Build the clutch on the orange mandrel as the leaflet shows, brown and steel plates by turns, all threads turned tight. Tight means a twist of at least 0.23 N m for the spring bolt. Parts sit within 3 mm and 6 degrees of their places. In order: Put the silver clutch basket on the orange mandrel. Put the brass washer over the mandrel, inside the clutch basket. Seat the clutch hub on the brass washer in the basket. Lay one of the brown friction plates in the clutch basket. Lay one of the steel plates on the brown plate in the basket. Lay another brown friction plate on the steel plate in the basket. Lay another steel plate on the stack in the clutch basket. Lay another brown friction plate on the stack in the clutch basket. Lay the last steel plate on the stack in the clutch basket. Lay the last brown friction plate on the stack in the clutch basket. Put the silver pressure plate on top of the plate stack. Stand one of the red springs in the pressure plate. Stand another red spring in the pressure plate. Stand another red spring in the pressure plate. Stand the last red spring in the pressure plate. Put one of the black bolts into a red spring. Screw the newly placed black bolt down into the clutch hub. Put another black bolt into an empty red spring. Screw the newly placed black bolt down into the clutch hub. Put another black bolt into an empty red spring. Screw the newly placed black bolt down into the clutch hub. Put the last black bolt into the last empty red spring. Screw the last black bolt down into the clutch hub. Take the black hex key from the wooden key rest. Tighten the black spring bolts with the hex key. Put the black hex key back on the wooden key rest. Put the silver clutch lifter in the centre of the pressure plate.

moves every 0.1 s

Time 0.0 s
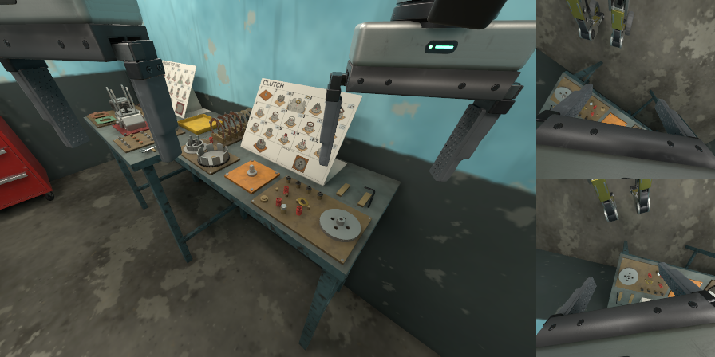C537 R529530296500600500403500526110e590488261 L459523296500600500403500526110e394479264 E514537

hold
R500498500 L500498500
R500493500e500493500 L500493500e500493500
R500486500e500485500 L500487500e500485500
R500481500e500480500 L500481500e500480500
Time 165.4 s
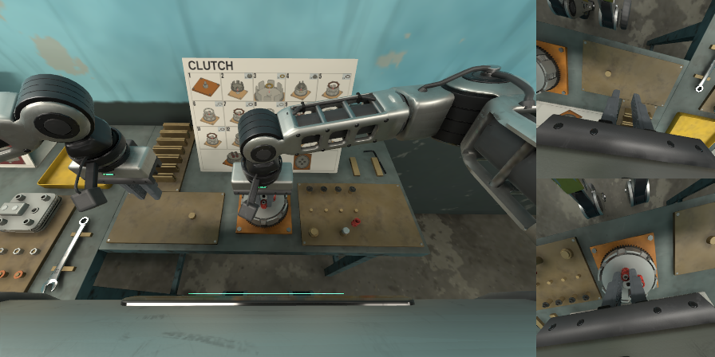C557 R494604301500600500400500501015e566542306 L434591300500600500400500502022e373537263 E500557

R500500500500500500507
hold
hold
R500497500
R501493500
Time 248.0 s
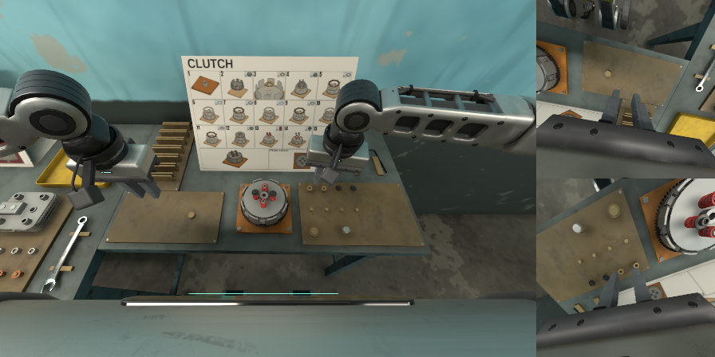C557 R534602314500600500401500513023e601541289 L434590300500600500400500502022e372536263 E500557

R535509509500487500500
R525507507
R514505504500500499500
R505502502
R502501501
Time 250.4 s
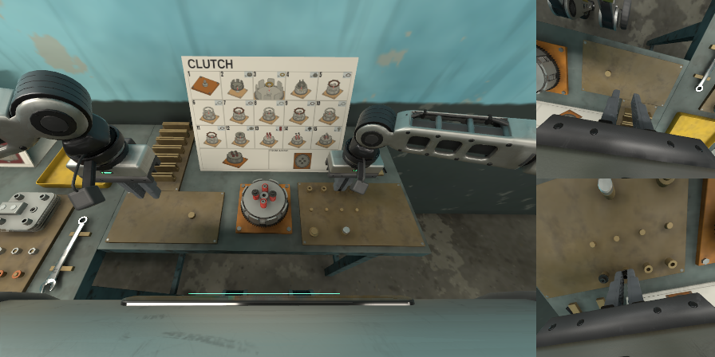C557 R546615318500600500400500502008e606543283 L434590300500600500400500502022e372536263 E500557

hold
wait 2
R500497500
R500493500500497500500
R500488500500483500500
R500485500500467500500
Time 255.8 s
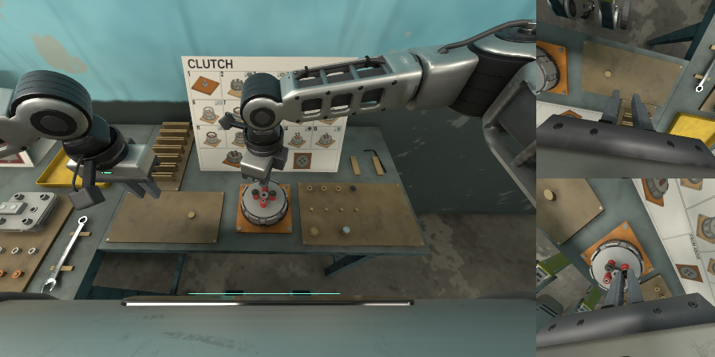C557 R495598312500600500536500593008e566531308 L434590300500600500400500502022e372536263 E500557

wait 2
R501506499
R501504499
R501503499
R501503498
R500503498
R499503500
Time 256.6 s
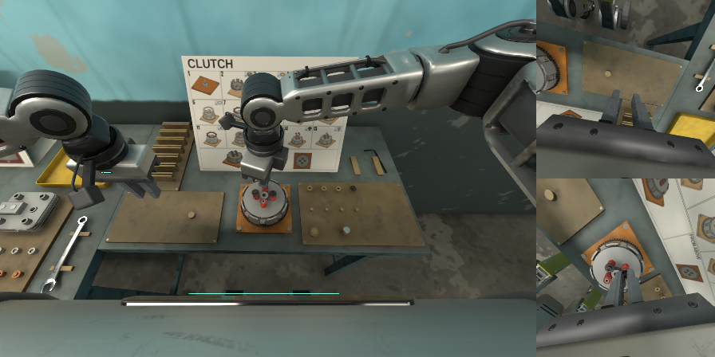C557 R495597312500600500536500593008e566531308 L434590300500600500400500502022e372536263 E500557

hold
R500502500
R501503500
R501503501
hold
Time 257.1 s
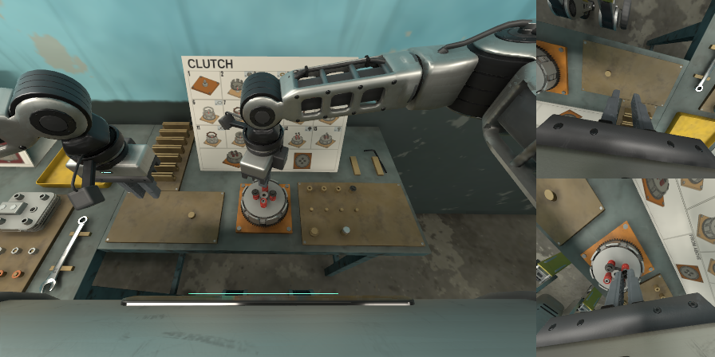C557 R495598312500600500536500593008e566531308 L434590300500600500400500502022e372536263 E500557

R502502500
R503503500
hold
R502503499
R502503498
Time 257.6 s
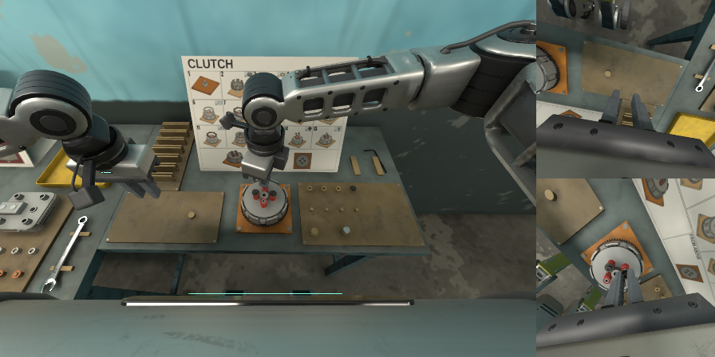C557 R495598312499600500536500593008e567531308 L434590300500600500400500502022e372536263 E500557

R501503498
R500503498
R500503497
R499503498
hold
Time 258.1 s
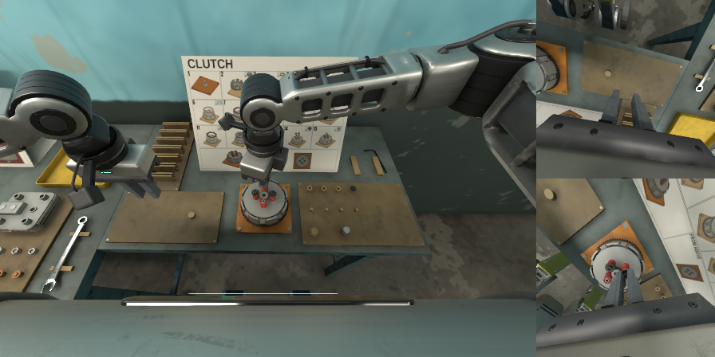C557 R495598311500600500536500593008e566531308 L434590300500600500400500502022e372536263 E500557

R498503499
hold
hold
R500501500
R500502500
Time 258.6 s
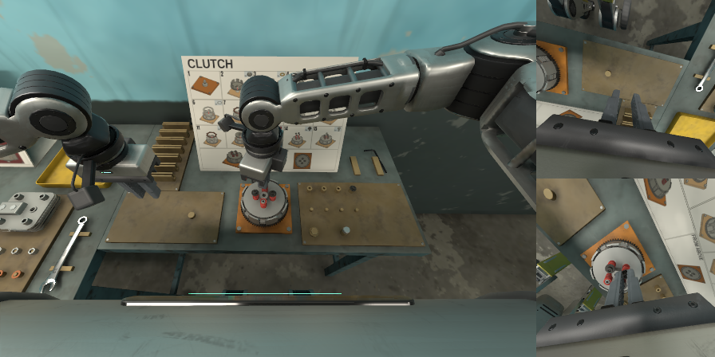C557 R495599311500600500536500593008e565531308 L434590300500600500400500502022e372536263 E500557

R500503500
R500503500
R500503500
R500502500
R500503499500500501500
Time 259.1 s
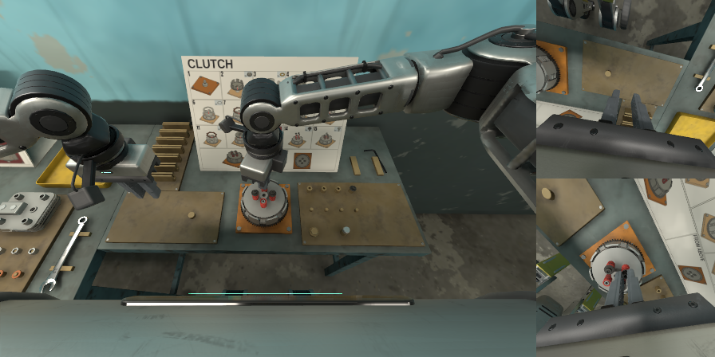C557 R495599311500600500536500593008e566532308 L434590300500600500400500502022e372536263 E500557

hold
R500504499
hold
R500503499
hold
R500502500
R500500500
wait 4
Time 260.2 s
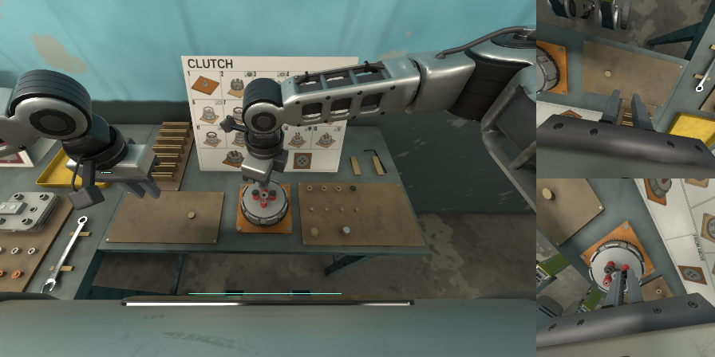C557 R495599311499600500536501593008e566532308 L434590300500600500400500502022e372536263 E500557

R500500500500500500510
R500500500500500500507
hold
hold
hold
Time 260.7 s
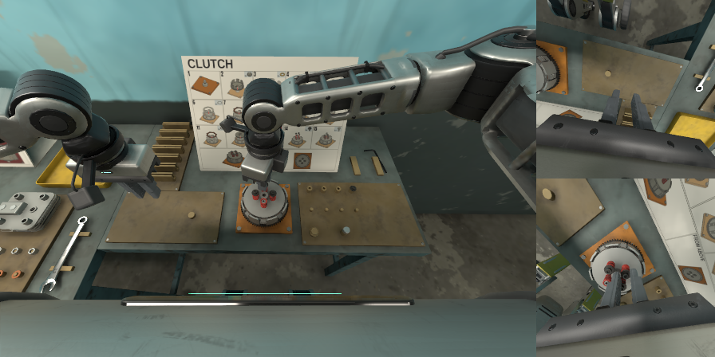C557 R495599311499600500536501593015e566532308 L434590300500600500400500502022e372536263 E500557

hold
R500499500500500499500
hold
hold
R500500500500500500485
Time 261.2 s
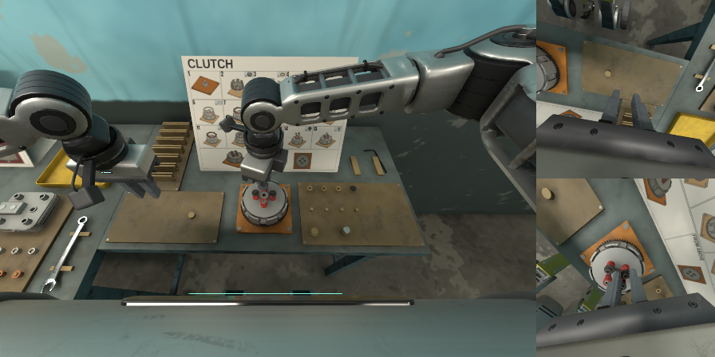C557 R495599311500600500536500593014e566532308 L434590300500600500400500502022e372536263 E500557

hold
hold
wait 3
R500500500500517500500
R500500500500536500500
R500500500500547500500
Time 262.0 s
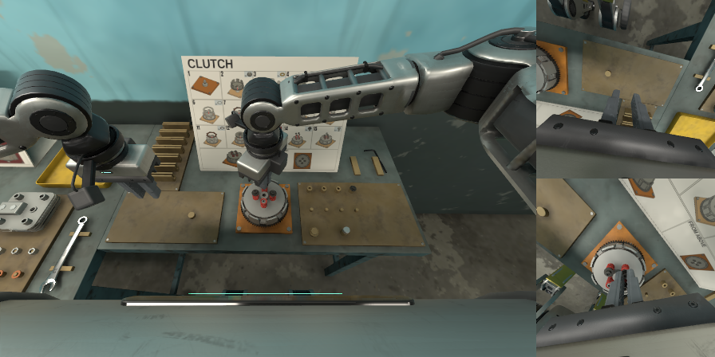C557 R495599311500600500559500581008e566533308 L434590300500600500400500502022e372536263 E500557

R500500500500551499500
R500501500500554499500
R500501500500555500500e499502500
R500501500500555500500
R500501500500554500500
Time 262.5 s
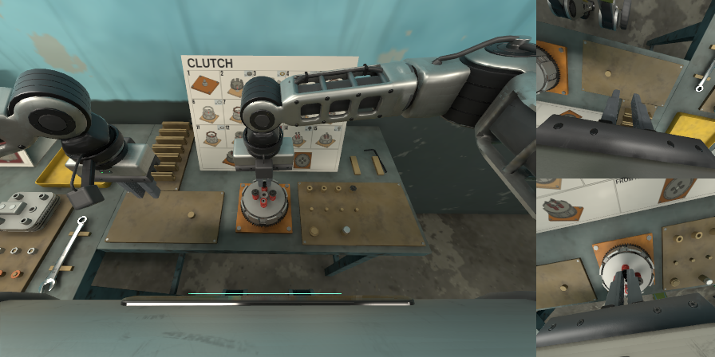C557 R495599312500600500600500492008e566535308 L434590300500600500400500502022e372536263 E500557

R500501500500554500500
R499501500500555500500
R499501500500555500500
R499501500500555500500
R500501500500555500500
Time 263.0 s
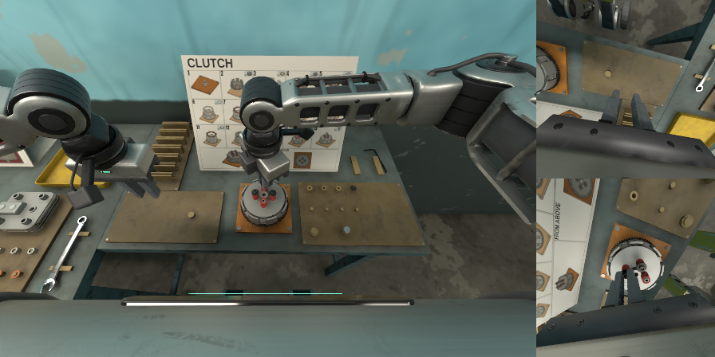C557 R495599312500600500544500410008e566539307 L434590300500600500400500502022e372536263 E500557

R500501500500554500500e501506498
R500501500500554500500
R499501500500555500500
R499501500500555500500
R499501500500555500500e501508498
